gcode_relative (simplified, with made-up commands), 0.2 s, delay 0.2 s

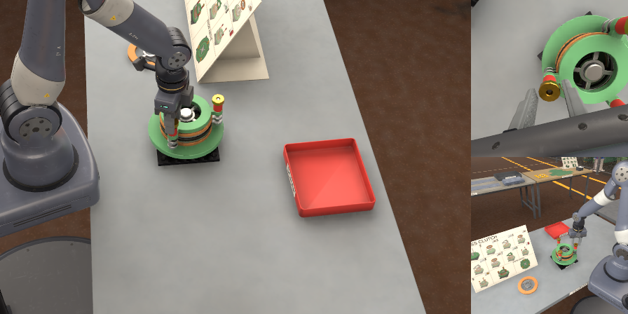R 364 -22 948, 0 0 -100, 65 76 0, 38. Base. Camera -95 -1137 2277, 31 56 -77, 90 -44 5

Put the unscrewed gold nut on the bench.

G91 G1 X-0.1 Y-0.6 Z0.3 A0.0 B0.0 C-23.5 S38.2
